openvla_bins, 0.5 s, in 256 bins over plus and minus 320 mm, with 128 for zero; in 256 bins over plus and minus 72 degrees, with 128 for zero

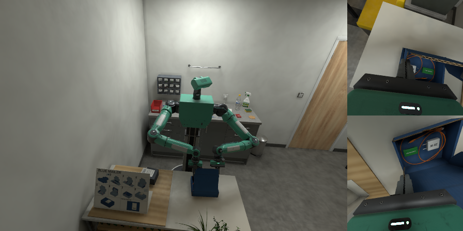R 172 490 1325, -3 97 23, 99 6 -11, 2. L 361 498 1323, -3 100 -7, -100 -3 -3, 2. Base. Camera 2122, 2 -87 -49

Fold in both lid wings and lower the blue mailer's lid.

129 135 149 86 127 129 9 128 136 149 86 124 130 9 128 128 128
